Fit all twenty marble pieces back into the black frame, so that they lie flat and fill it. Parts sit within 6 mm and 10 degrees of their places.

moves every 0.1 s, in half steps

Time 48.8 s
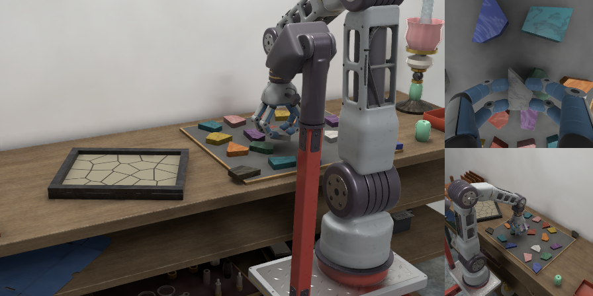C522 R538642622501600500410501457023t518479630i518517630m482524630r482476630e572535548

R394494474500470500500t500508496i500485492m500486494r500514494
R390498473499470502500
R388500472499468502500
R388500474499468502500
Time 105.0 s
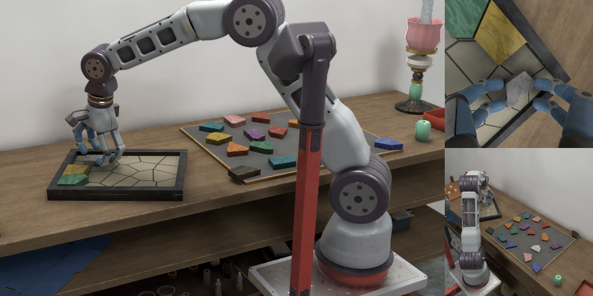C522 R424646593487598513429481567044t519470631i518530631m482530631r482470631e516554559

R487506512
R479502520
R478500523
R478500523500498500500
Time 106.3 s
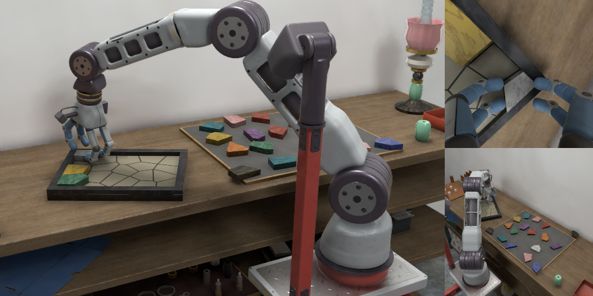C522 R415646601487598513428481567044t519470631i518530631m482530631r482470631e509561563

R503496499t500497501i500503501m500503501r500497501
R503490497t500493506i500506506m500507506r500493506
R503476497t500493508i500508509m500509509r500492509
R506464502i500506507r500494507
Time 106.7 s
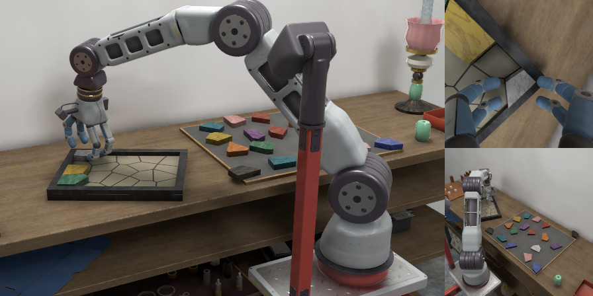C522 R416643600486598513428481567059t519463638i518538638m482538638r482462638e510560563

R527462513500506500500t499496504r500497504
R555470524498514499500t500498502
R578480536496522498500t500498501
R592492544497526497500t500501499
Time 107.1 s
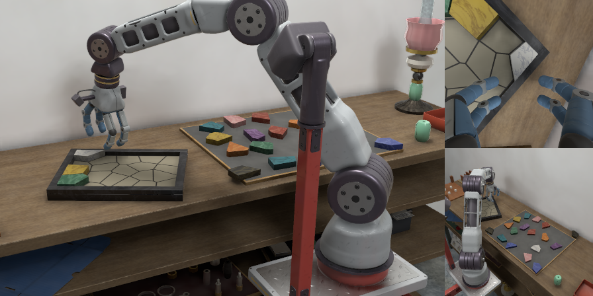C522 R429637606488598513436483575063t519461640i518539640m482540640r482460640e518554564

R599496544497526497500
R599498544497524497500t499500500
R599498544497524497500t500499501
R599500544497526497500
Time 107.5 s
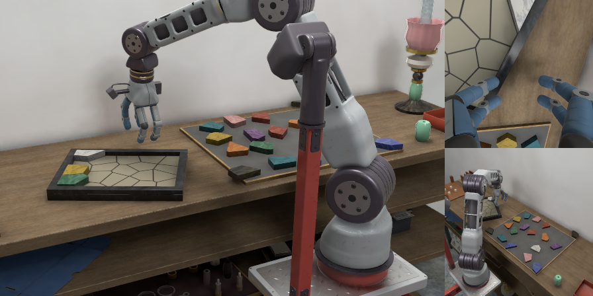C522 R451637616492599512451486586063t518461640i518539640m482540640r482460640e531547565

R599500544497526497500
R599500544497526497500
R599498544498526499500
R599498544498526499500
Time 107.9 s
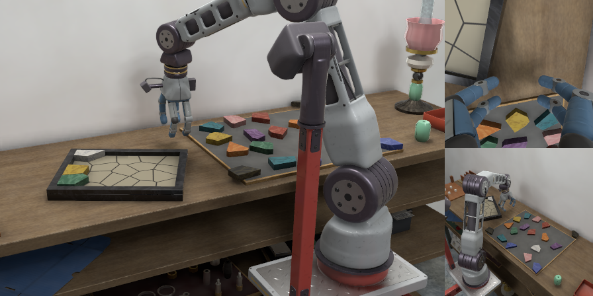C522 R472637625495599511469488594063t518461641i518539640m482540640r482460640e542542565

R599500544497524497500
R599500544497524497500
R599500544496526498500
R599498544496526498500
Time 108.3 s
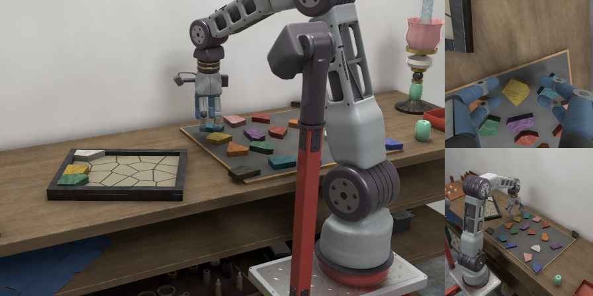C522 R494637635498600509487491599063t518461641i518539640m482540640r482460640e552540565

R600500547496526498500
R600498547496526498500
R599500544496524498500
R599500544498524499500
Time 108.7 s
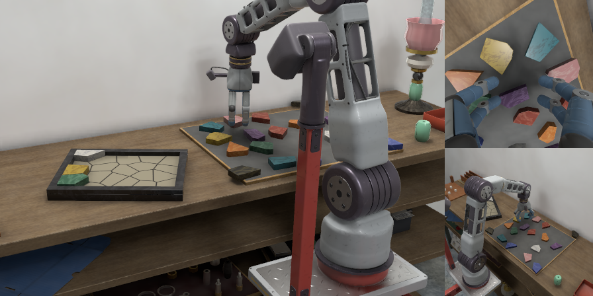C522 R515637644500600506506494600063t518461641i518539640m482540640r482460640e559539566

R600500545498526499500
R600500545496526498500
R599500544496524498500
R599502544498524499500
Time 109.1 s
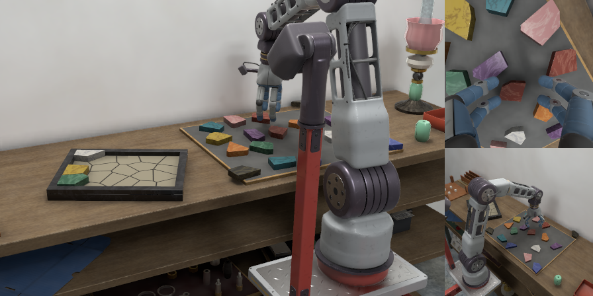C522 R537637654500600503524497597063t518461641i518539640m482540640r482460640e564539570

R600504545498526499500
R597508544496526498500
R584514538498522499500
R566520529498518499500
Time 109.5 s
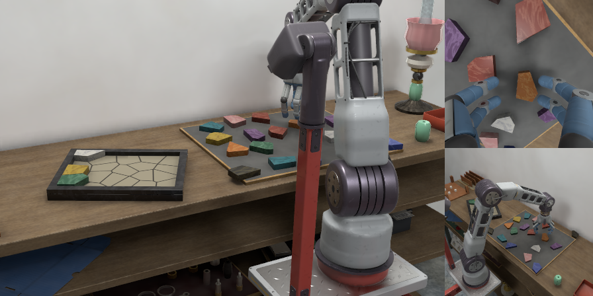C522 R556639662500600501541499591063t518461641i518539640m482540640r482460640e569541576

R541524517498512499500
R519522508500508500500
R506514502
hold
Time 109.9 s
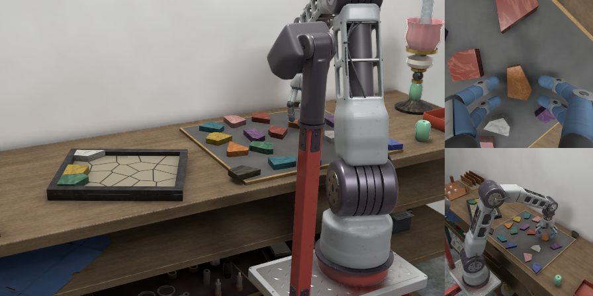C522 R560643664500600501546499589063t518461641i518539640m482540640r482460640e570542579

R500500500
hold
R500502500t500502498i500498498m500498498r500502498
R500514500t500505492i500495493m500494493r500505493
R501526498t500505493i500495493r500505493
R501528498i500495493m500495493r500505493
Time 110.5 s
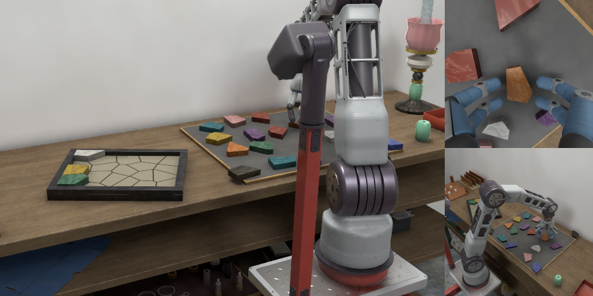C522 R560646664500600501545499589053t518465634i518534634m482534634r482465634e570542580

R501524498i500495496m500496496r500505496
R500516500t500501499i500495498m500496498r500505498
R500508500t500502498i500496500m500496500r500504500
Rt500503498i500495500m500495500r500505500
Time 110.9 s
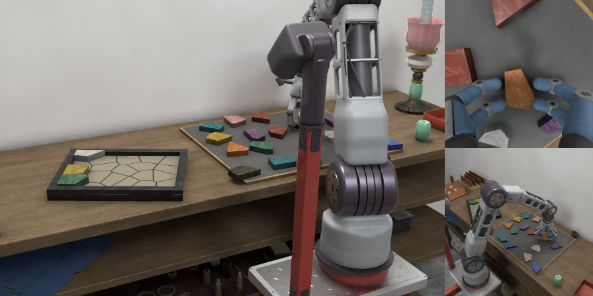C522 R560649664500600501545499589046t518467632i518529630m482529631r482471631e570543582

Rt500504499i500495500m500499500r500501500
Rt500504500i500495500m500501500r500500499
Rt500503500i500495500
Rt500505500i500495500
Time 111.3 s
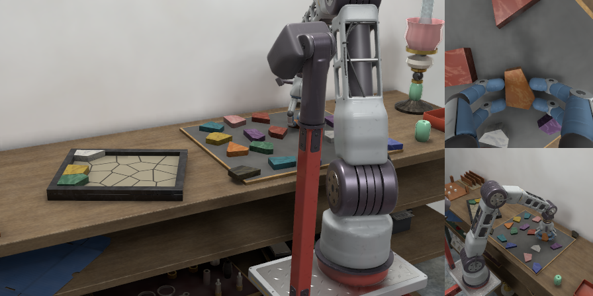C522 R560649664501600501545499589035t518472631i518523631m482530631r482471630e570543582

Rt500505500i500495500
Rt500500499i500499499m500498499r500501500
Rt500502498i500494497m500492498r500507499
Rt500507496i500488494m500487495r500512496
Rt500510496i500485493m500485494r500515494
Rt500509496
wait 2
R500496500
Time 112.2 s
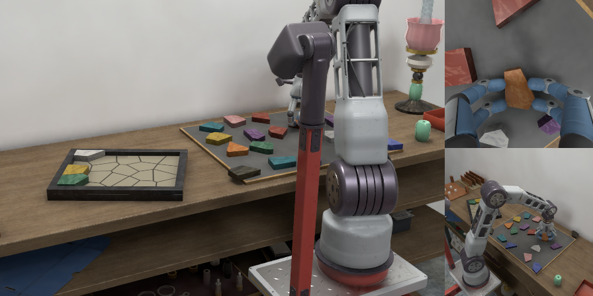C522 R560649664500600501545499589031t518474630i518521630m482528630r482473630e570543582

R500488500
R498474499
R491462496500498500500
R468460483500492500500
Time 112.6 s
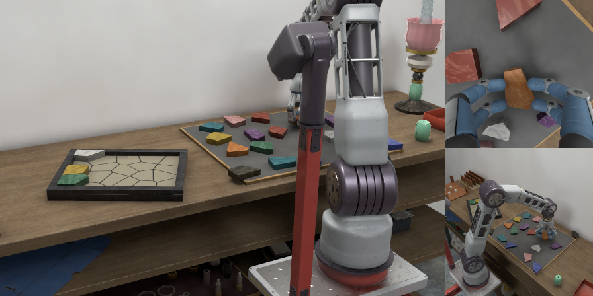C522 R560646663500600501545499589031t519474630i518521631m482528630r482473630e570542579

R443466466500486500500
R420478452500484500500
R410488446500482500500
R406496445498482499500
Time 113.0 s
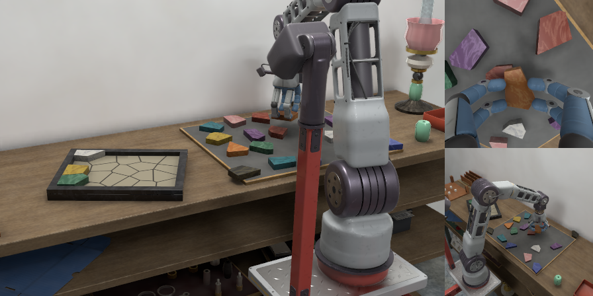C522 R547640655501600501536499593031t519474630i518521631m482528630r482473630e566539571

R404498444498482499500
R404500444499482502500
R406498445499482502500
R406498445499482502500
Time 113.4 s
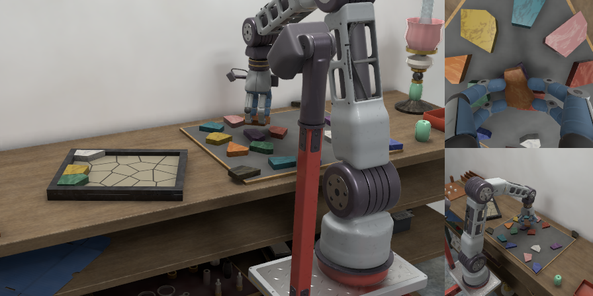C522 R524639642501600501521499598031t519474630i518521631m482528630r482473630e562538566

R406500445499482502500
R406500445499482502500
R406500445499482502500
R404500444499482502500
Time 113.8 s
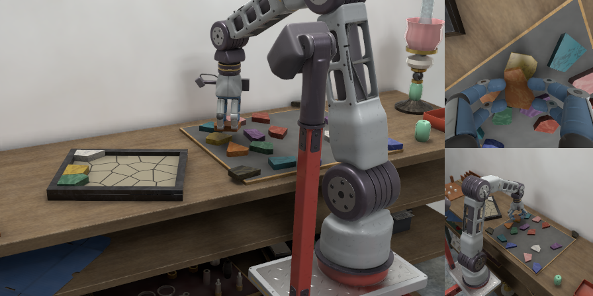C522 R503639630500600501508499600031t519474630i518521631m482528630r482473630e556539564

R404500444500480500500
R406500445500480500500
R407500443499482502500
R406498445499482502500
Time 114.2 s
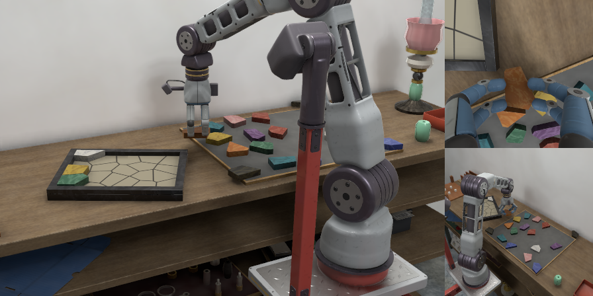C522 R483639618500600502494498600031t519474630i518521631m482528630r482473630e548540563

R406500445497482501500
R406500445497482501500
R406500445499482502500
R409500443499482502500i500485492
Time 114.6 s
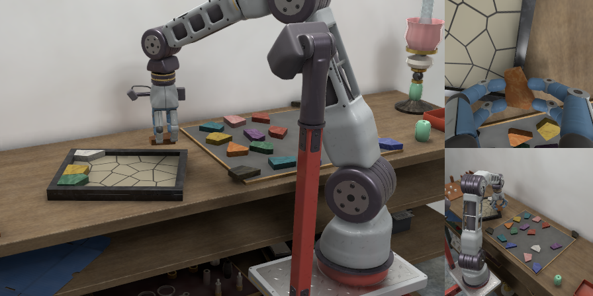C522 R465639608500600501482499598031t519474630i518521631m482528630r482473630e537544562

R409502443500482500500
R406502445500482500500
R408502445499482502500
R420506452499484502500
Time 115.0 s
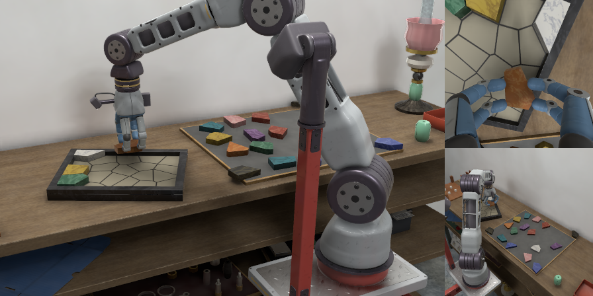C522 R442640594500600501467499594031t519474630i518521631m482528630r482473630e525549561

R436510461499486502500
R457512474499490502500
R476512486
R489508495500498500500
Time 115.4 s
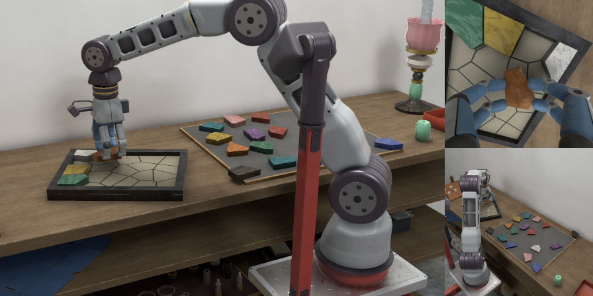C522 R432642588500600501460499592031t519474630i518521631m482528630r482473630e517554560

hold
hold
hold
R502514501499500502500t500504498i500492496m500492497r500507497
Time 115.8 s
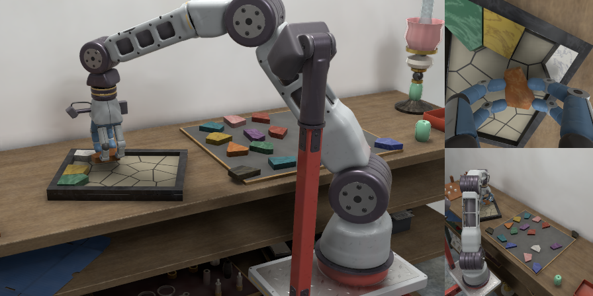C522 R431642588500600501460499592031t519474630i518521631m482528630r482473630e517554560

R501526503t500500501i500499500m500499500r500501500
R501526503t500499500i500501500m500501500r500499500
R500514500
Rt500498499i500502500m500502500r500498500
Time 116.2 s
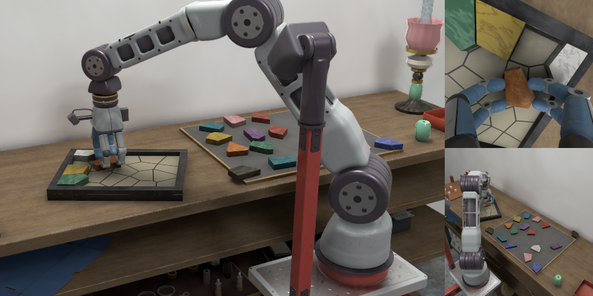C522 R432647588499600501460499591033t519473631i518521631m482529630r482472630e516555560

R500502500502500501500t500498500i500502500m500502500r500498500
R500498500509500504500t500495500i500506500m500506504r500495503
R501494498517502507500t500496501i500509500m500505504r500495504
R496492498519506508500i500509501m500502502
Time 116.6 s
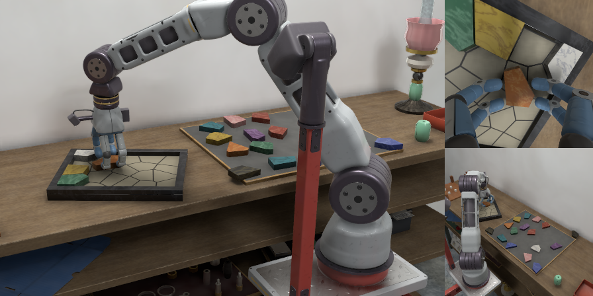C522 R431646588496600507460492591043t519468631i518527631m482534633r482468632e518553558

R492494499519508508500m500499498r500499500
R491496507513506505500r500501498
R492500514
R491502522
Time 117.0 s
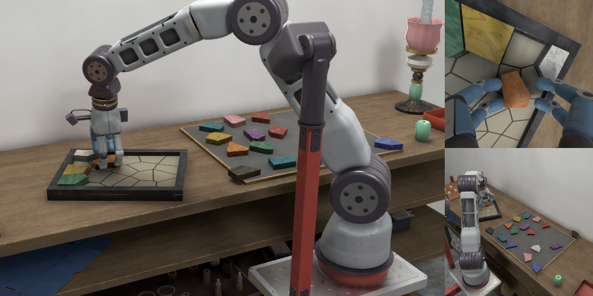C522 R429646591493598516465483592049t519467631i518532632m482533632r482467632e518552557

R488500525
R487500527
R490500524
R492500520
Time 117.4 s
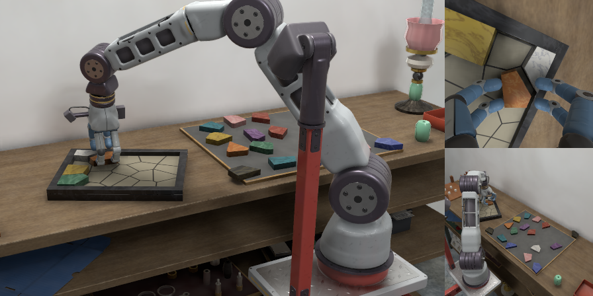C522 R427646596493598516465483592049t519467631i518532632m482533632r482467632e516554559

R492500514
R494500510
hold
hold
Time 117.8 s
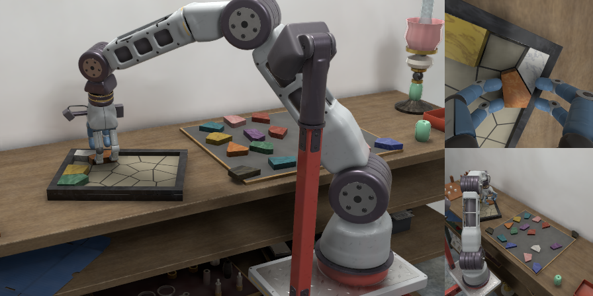C522 R426646598493598516465483592049t519467631i518532632m482533632r482467632e515555560

hold
R501498498t500497503i500504504m500503504r500497504
R502492496t500497503
R503476499t500498503
R507464505500498500500i500500501
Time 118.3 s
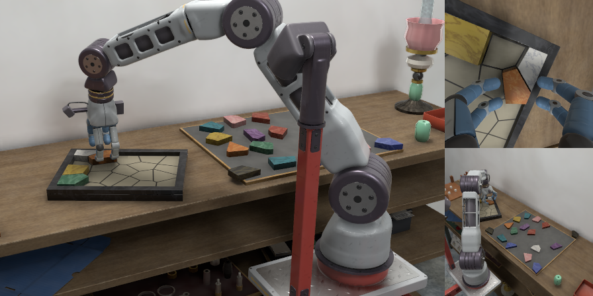C522 R426642598493598516464483592056t519465635i518536635m482536635r482464635e515555560

R529466525498488499500
R555476546498480499500
R575488561499474497500t500499501
R581494565499470497500
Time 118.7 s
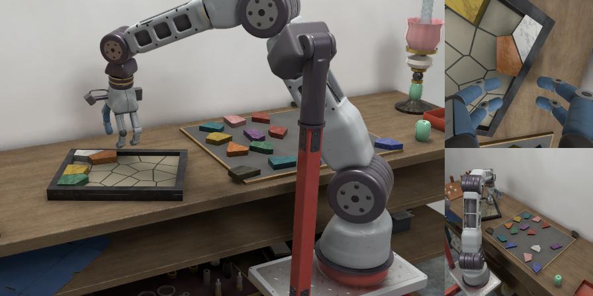C522 R439638608492599514450484585056t519464636i518536636m482536635r482464635e524550562

R584498569499468497500
R586498569499470497500
R586500569502470496500
R585500567502470496500
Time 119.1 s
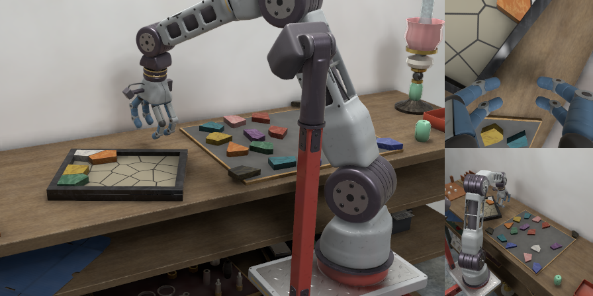C522 R457638622491599512431485571056t519464636i518536636m482536635r482464635e535546566

R585498567500468496500
R586500569499468497500
R586500569501470498500
R586500569502470496500
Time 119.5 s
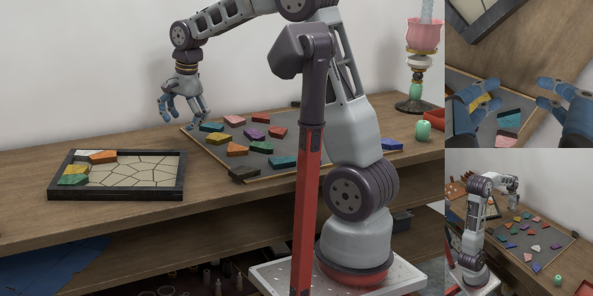C522 R476638637491599510417487554056t519464636i518536636m482536635r482464635e544543570

R584500569502470496500
R584500569502470496500
R584500569502468496500
R584500569503468497500
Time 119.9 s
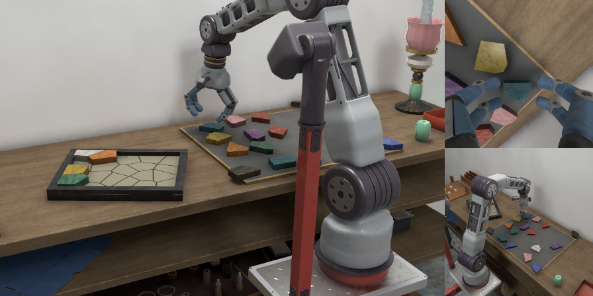C522 R494638652491599508406489533056t519464636i518536636m482536635r482464635e550543575

R586500569503470497500
R586500569503470497500
R584500569502468496500
R585500567502468496500
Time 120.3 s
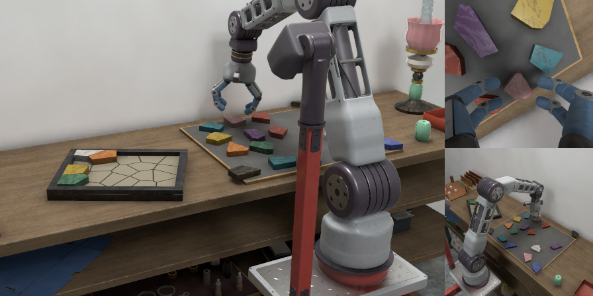C522 R513638666491599507401490510056t519464636i518536636m482536635r482464635e555544581

R587502568503470497500
R587502568503470497500
R584502569503470497500
R584500569503470499500
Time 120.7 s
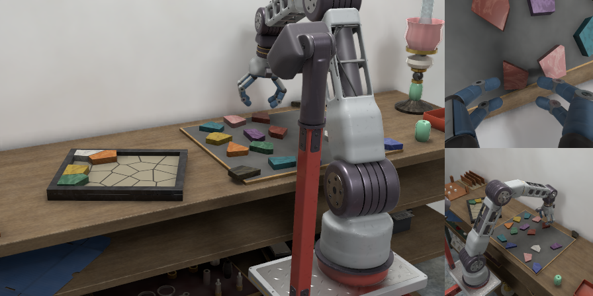C522 R529638679491599507401492490056t519464636i518536636m482536635r482464635e560548590

R585500567503468499500
R586500569505468498500
R584500569505470498500
R585502567503470499500
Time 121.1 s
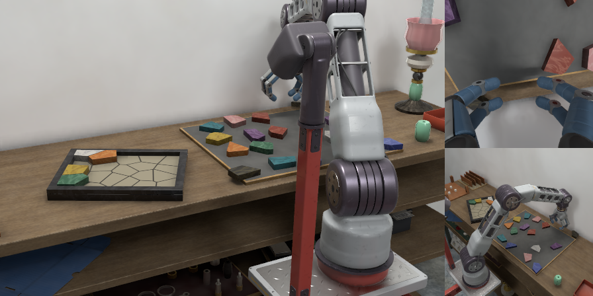C522 R548638694490599507406493467056t519464636i518536636m482536635r482464635e566553600

R585504567503470499500
R583508566505470498500
R574514558505474498500
R559518546503478499500
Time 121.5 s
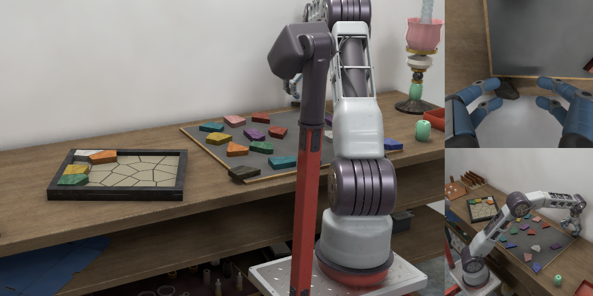C522 R567640709490599507416495446056t519464636i518536636m482536635r482464635e573561612

R538520528502484501500
R519520516503490499500
hold
hold
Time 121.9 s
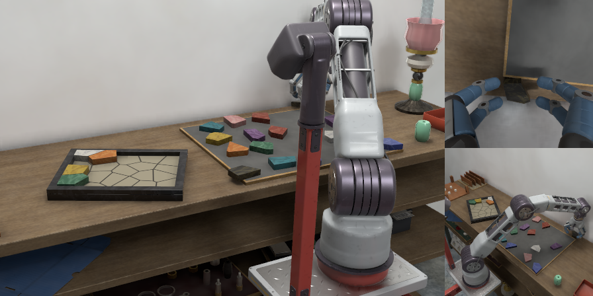C522 R570643712490599507420496441056t519464636i518536636m482536635r482464635e576565616

R500500500
R500502500
R500502500499500502500t500502498i500498498m500498498r500502498
R501508507500496504500t500503498i500496499m500496499r500503499
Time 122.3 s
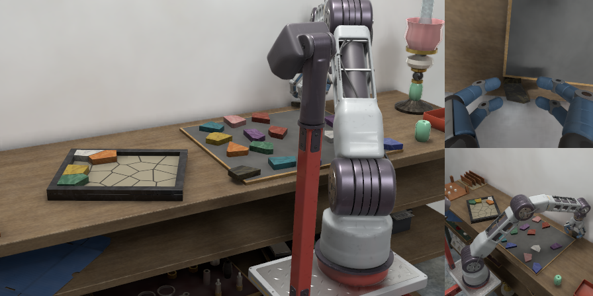C522 R570643712489599507420495440053t519465635i518535635m482535634r482466634e576565616

R503518514501494507500t500505499i500493499m500493499r500507499
R497522512502496505500t500501499i500500499m500499500r500501500
R492522510501498503500t500501500i500498499m500498499r500503499
R493520508t500503500i500495498m500495498r500505498
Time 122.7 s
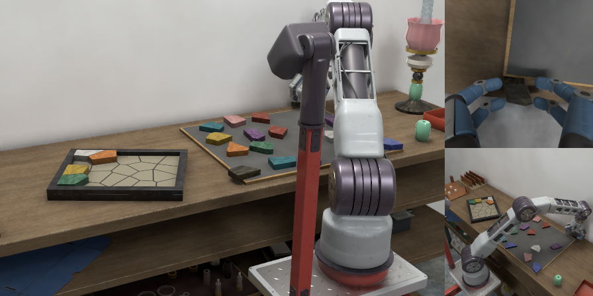C522 R570648715486599507422493438047t519468634i518531634m482531634r482469634e577568618

R496518505t500499500i500501500m500502500r500498500
R497510503t500498498i500504499m500504499r500496499
R497506501
Rt500499499
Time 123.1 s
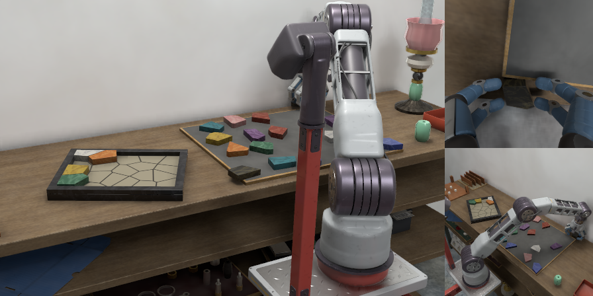C522 R569650715486599507422493438050t519467633i518533633m482533633r482467633e576569619

Ri500501500m500501500r500499500
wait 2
R499504502t500504498i500496498m500496498r500503498
R497508501t500505498i500495498m500495498r500505498
R497506501i500495498
